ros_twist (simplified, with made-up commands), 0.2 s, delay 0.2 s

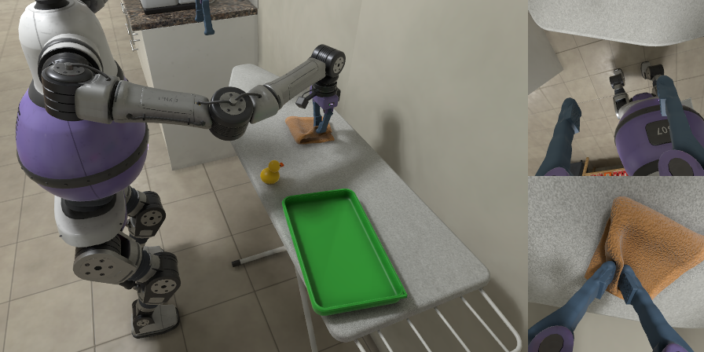R 662 -244 917, 0 0 -100, -2 100 0, 4. L 421 100 1132, 0 0 -100, 0 -100 0, 100. Camera 176 -1045 1563, 26 69 -68, 93 -36 0

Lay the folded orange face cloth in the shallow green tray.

right_twist: {linear: {x: 0.016, y: -0.043, z: -0.016}, angular: {x: 0.00, y: 0.00, z: -0.34}}
right_gripper: {position: 0.000}
left_twist: {linear: {x: 0.000, y: 0.000, z: 0.000}, angular: {x: 0.00, y: 0.00, z: 0.00}}
left_gripper: {position: 0.100}
